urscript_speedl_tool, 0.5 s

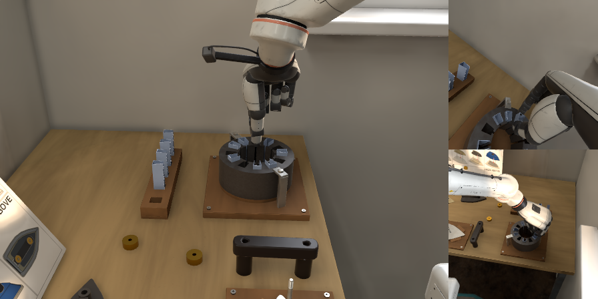R 70 414 831, 1 100 2, 0 -2 100, 6, tips 22 46 177, 23 83 178, 9 64 89, -15 60 79, -31 59 72. Base. Camera 518, 0 48 88, 100 -1 0

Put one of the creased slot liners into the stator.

speedl(in_tool([0.000, 0.000, -0.016, 0.00, 0.00, 0.00]), a=5)
rq_move(229)
set_thumb([0.001, -0.018, 0.001])
set_index([-0.001, 0.022, 0.002])
set_middle([0.000, -0.002, 0.006])
set_ring([0.000, 0.000, 0.003])
set_little([0.000, -0.001, 0.003])
set_base([0.000, 0.000, 0.000])
